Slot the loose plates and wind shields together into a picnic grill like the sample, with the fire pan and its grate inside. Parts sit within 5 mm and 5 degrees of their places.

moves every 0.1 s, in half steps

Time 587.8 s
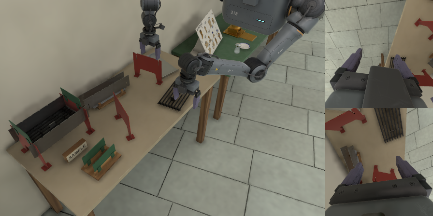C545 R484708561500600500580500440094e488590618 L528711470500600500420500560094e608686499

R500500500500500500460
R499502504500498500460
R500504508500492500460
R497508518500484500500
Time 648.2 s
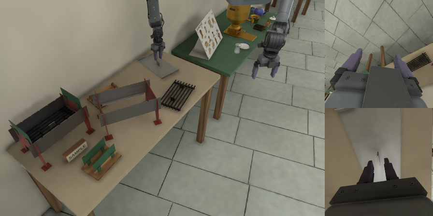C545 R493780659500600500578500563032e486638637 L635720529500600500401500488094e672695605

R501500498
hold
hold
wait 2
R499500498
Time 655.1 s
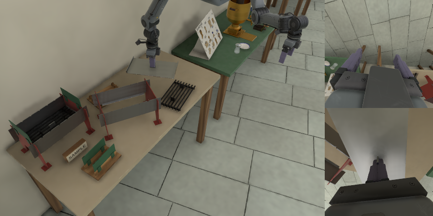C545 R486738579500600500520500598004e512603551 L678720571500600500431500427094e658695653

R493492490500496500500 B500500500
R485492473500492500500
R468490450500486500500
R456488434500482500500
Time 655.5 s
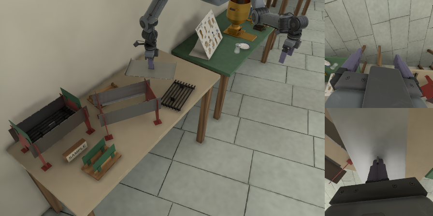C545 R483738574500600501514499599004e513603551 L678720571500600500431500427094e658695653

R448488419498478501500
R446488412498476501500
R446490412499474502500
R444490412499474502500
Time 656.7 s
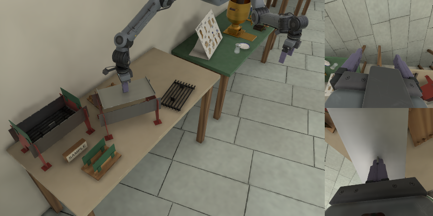C545 R450739522500600500461500592004e503620552 L678720571500600500431500427094e658695653

R497508495
hold
R497490495
R499490496500500500500
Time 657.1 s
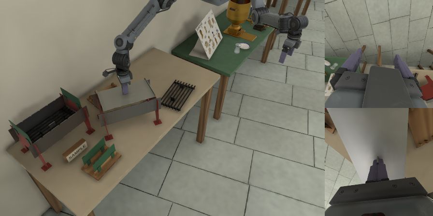C545 R450741522500600500462500592004e502621553 L678720571500600500431500427094e658695653

R499492498
hold
R497500497
R497508497
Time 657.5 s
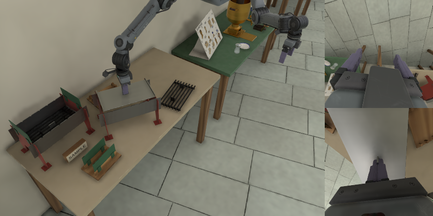C545 R450742521500600500462500592004e502622553 L678720571500600500431500427094e658695653

R498514499
R498516499
R499526498
R499538498
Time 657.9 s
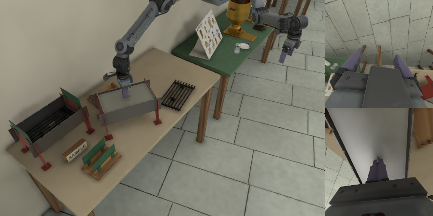C545 R450748521500600500461500592004e500626554 L678720571500600500431500427094e658695653

R499548498
R499550498
R499546498
R499538498
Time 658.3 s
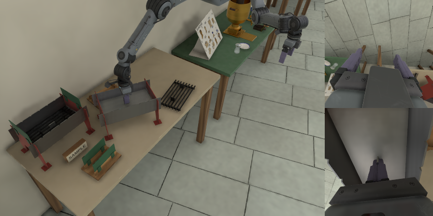C545 R450760522500600500461500592004e496637557 L678720571500600500431500427094e658695653

R499524496
R497510495
R497498495
hold
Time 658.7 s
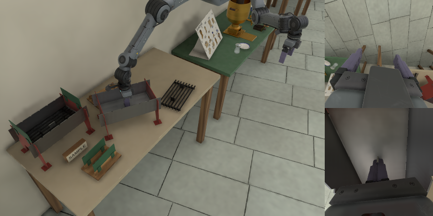C545 R450765522499600500462500592004e495641559 L678720571500600500431500427094e658695653

hold
hold
hold
R499498498500500500528
hold
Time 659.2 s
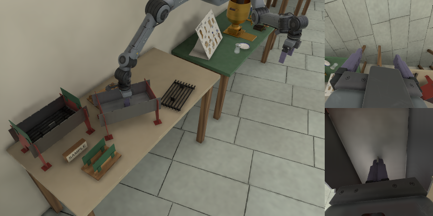C545 R450765521499600500462500592004e495641558 L678720571500600500431500427094e658695653

R499496498
hold
hold
hold
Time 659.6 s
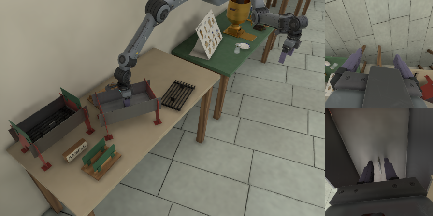C545 R450765521499600500461500592032e495641558 L678720571500600500431500427094e658695653

hold
hold
hold
hold
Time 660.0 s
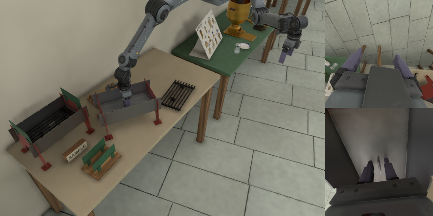C545 R450765521499600500461500592032e495641558 L678720571500600500431500427094e658695653

hold
R503500503
hold
hold
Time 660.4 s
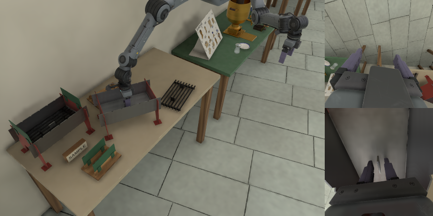C545 R450765522499600500462500592032e495640558 L678720571500600500431500427094e658695653

hold
R500486500
R500470500
R502450501
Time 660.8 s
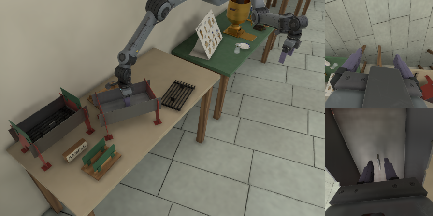C545 R450760522499600500462500592032e496637557 L678720571500600500431500427094e658695653

R505436504500502500500
R517418507500506500500
R531408517500512500500
R551416527501518498500e554406478
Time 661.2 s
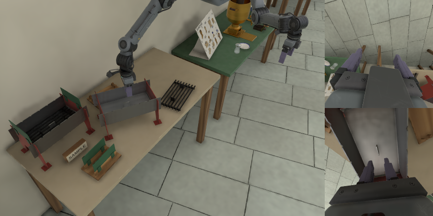C545 R455742524499600499468500595032e503620552 L678720571500600500431500427094e658695653

R568434538502526499500
R585462547502532499500
R594486549501534498500
R596506552501534498500
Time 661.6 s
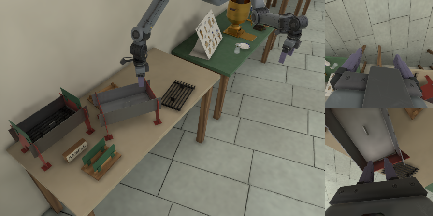C545 R474735534499600500492500600032e514603550 L678720571500600500431500427094e658695653

R594518551501534498500e523474498
R594526551501534498500e518486497
R592530551502534501500
R590536548502534501500
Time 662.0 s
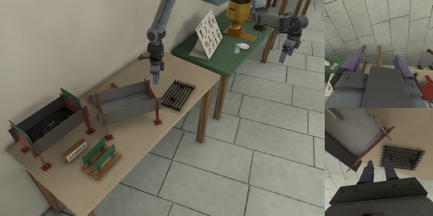C545 R495741546500600500518500598032e518599550 L678720571500600500431500427094e658695653

R587544545501532498500
R579558543501530498500
R570570538500526500500
R558582531500520500500
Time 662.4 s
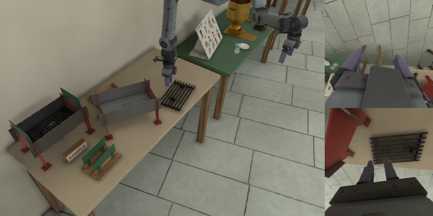C545 R512755555500600500539500592032e512607550 L678720571500600500431500427094e658695653

R545592525500516500500
R527596516500512500500
R514590508500506500500
R507566504500502500500
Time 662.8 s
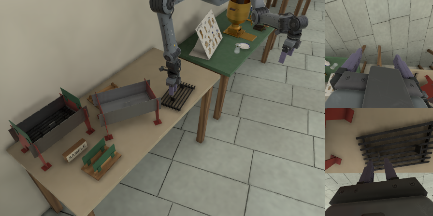C545 R517775558500600500546500589032e501629553 L678720571500600500431500427094e658695653

R504540501
R499518498
hold
R500498500
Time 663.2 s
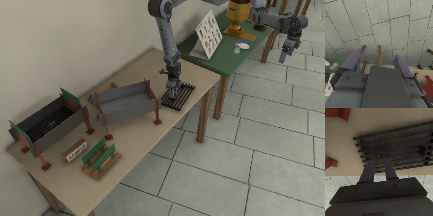C545 R517779558500600500546500589032e499635554 L678720571500600500431500427094e658695653

hold
R500502500
R498510499
R500520500
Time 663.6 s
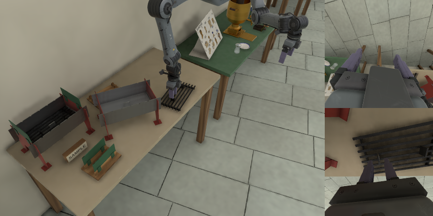C545 R517780558500600500546500589032e499636555 L678720571500600500431500427094e658695653

R499536502
R499546502
R499536502
R500522500499500502468
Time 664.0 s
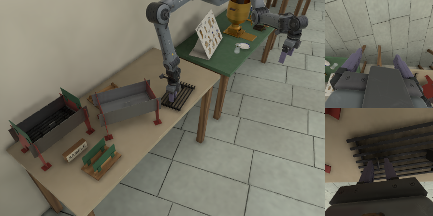C545 R517788558500600500546500589032e496645558 L678720571500600500431500427094e658695653

R499512498
R500506500500500500500
R500502500
hold
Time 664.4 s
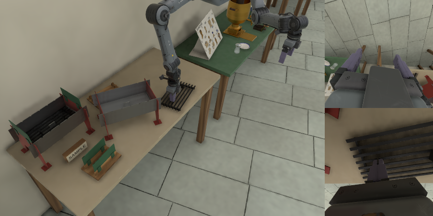C545 R517790558500600500546500589004e496647559 L678720571500600500431500427094e658695653

hold
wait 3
R500486500
R500470500
R500448500
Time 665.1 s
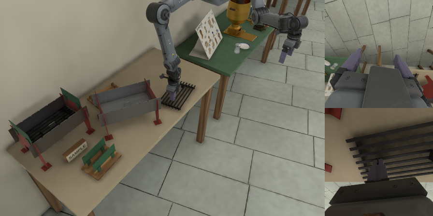C545 R517787558499600499546502589004e496644558 L678720571500600500431500427094e658695654

R500424500
R499404498
R499394498504498499500e553384465
R496390499504494499500e564386472
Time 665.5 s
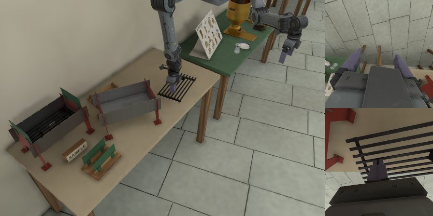C545 R517768558499600499546501589004e504623551 L678720571500600500431500427094e658695653

R493390496502488499500
R486394492502480499500
R480400488502472499500
R475420487502468499500
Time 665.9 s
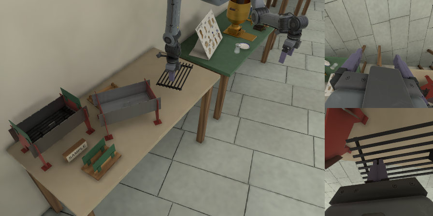C545 R514745556500600499532501595004e518599550 L678720571500600500431500427094e658695653

R473444484502466501500
R473466486502464501500e527478501
R473480484502464499500e519492497
R471488484504464499500
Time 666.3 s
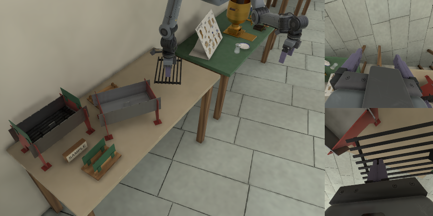C545 R509737553500600499508501600004e523592551 L678720571500600500431500427094e658695653

R471492484504464501500
R471492486504464501500
R473494486504466501500
R473494484504466501500
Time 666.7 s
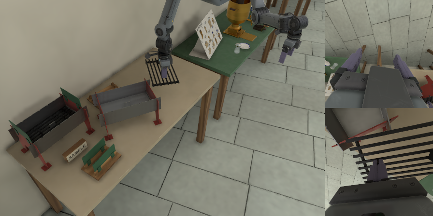C545 R502736549500600499476501597004e524593550 L678720571500600500431500427094e658695653

R471492484504466501500
R471492486504464501500e506512493
R471492486504464501500e508510492
R473492484504466501500e506510493
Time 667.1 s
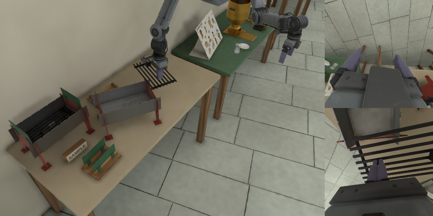C545 R496735546500600500449500586004e525595549 L678720571500600500431500427094e658695653

R471492484503466503500e504510495
R471492486503464503500e506512493
R471492486501464502500e504514493
R473492484501464502500e504512493
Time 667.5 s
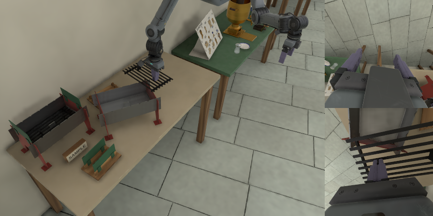C545 R490735543501600500427500568004e525597548 L678720571500600500431500427094e658695653

R471492484503464503500e504512493
R471492484503466505500e506512493
R471492484501466504500e501510496
R471492486501464502500e499512496
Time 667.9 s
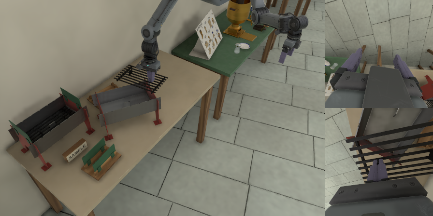C545 R485734539500600500411500545004e524600547 L678720571500600500431500427094e658695653

R471490486503464503500e502516492
R471490484503466505500e504514493
R472492482501464504500e502514494
R471492484499464504500e500516494
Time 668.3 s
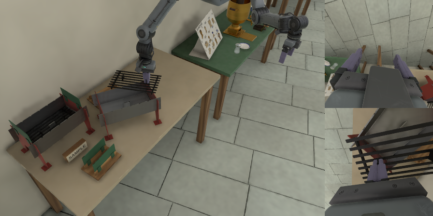C545 R479734536501600501402500517004e524603545 L678720571500600500431500427094e658695653

R471492486501466504500e497516495
R471490484500466506500e497516495
R472490482498464506500e497516495
R471492484499464504500e495516496
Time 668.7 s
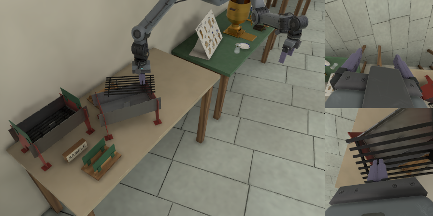C545 R473733532500600500401500489004e522607545 L678720571500600500431500427094e658695653

R471494484501466504500e493520496
R473504484500468506500e488524497
R477518487498472506500e479522502
R486526492499484504500e474522505
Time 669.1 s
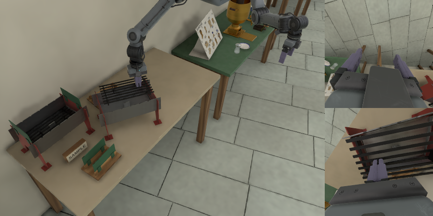C545 R467735529500600501407500464004e519611545 L678720571500600500431500427094e658695653

R493524496e478514506
R497512497e489506503
R499500498496500505500e501506496
hold
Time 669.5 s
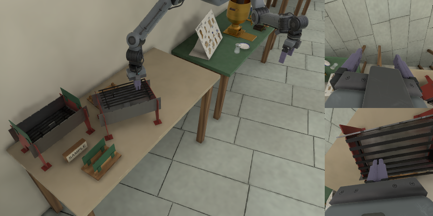C545 R467740529500600501407500462004e516614546 L678720571500600500431500427094e658695653

hold
R497502497497498503500
R495510495
R497514497
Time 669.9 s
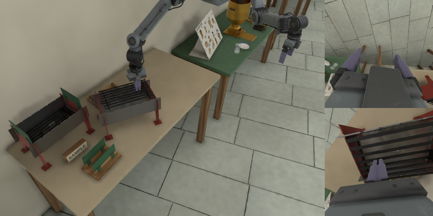C545 R466741529500600500408500461004e515615546 L678720571500600500431500427094e658695653

R499518498
R499528496
R497540497
R496548499
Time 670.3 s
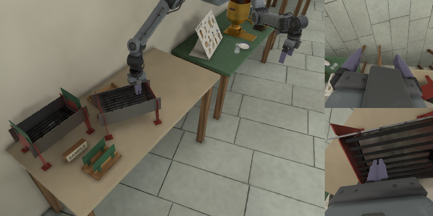C545 R467749528500600500408500461004e512620547 L678720571500600500431500427094e658695653

R498552499e462534516
R499548498e468528516
R499538498
R497524497
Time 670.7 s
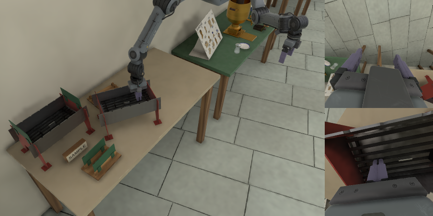C545 R466761529500600500408500461004e505627550 L678720571500600500431500427094e658694654

R499514498
hold
hold
R499496498497500503500
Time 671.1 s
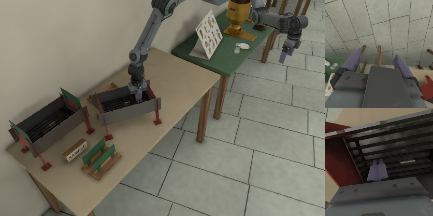C545 R466763529499600500408499461004e503629551 L678720571500600500431500427094e658694654

hold
hold
hold
hold
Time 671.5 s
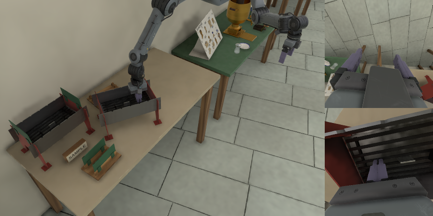C545 R467763529499600500408499461004e503629551 L678720571500600500431500427094e658695654

R497496495
R495496495
hold
R497496497
hold
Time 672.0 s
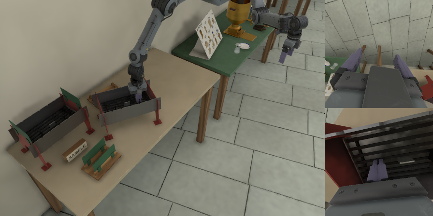C545 R466763528499600500408499461004e503629551 L678720571500600500431500427094e658694654

hold
R499500498500498500528
hold
hold
